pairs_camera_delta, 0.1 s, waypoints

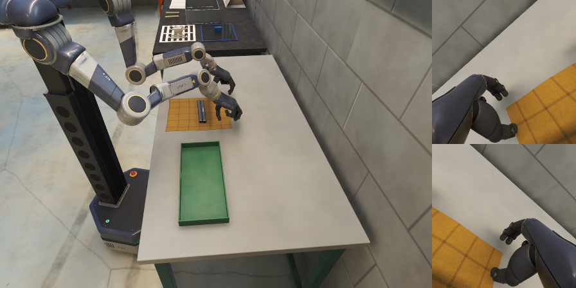R 51 -118 1186, 1 73 68, 100 -5 5, 54, tips 15 12 124, 24 81 125, 6 81 125, -10 41 66, -21 39 60. L 35 -264 1343, 0 73 68, -100 5 -5, 54, tips 15 -12 124, 24 -81 125, 6 -81 125, -10 -41 66, -22 -39 60. Base. Camera 1630, -1 -73 -68

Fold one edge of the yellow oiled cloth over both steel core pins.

R: position x=+0 y=+22 z=+22 rotation rx=+0.0 ry=+0.0 rz=+0.1 grip=-1 thumb thumb_x=+0 thumb_y=+0 thumb_z=+0 index index_x=+0 index_y=+0 index_z=+0 middle middle_x=+0 middle_y=+0 middle_z=+0 ring ring_x=+0 ring_y=+0 ring_z=-1 little little_x=-1 little_y=+1 little_z=-1 | L: position x=+2 y=+21 z=+21 rotation rx=+0.0 ry=+0.2 rz=+0.2 grip=-1 thumb thumb_x=+0 thumb_y=+0 thumb_z=+0 index index_x=+0 index_y=+0 index_z=+0 middle middle_x=+0 middle_y=+0 middle_z=+0 ring ring_x=+0 ring_y=+0 ring_z=+0 little little_x=+0 little_y=+0 little_z=+0 | base forward=+0 left=+1 turn_left=+0.0
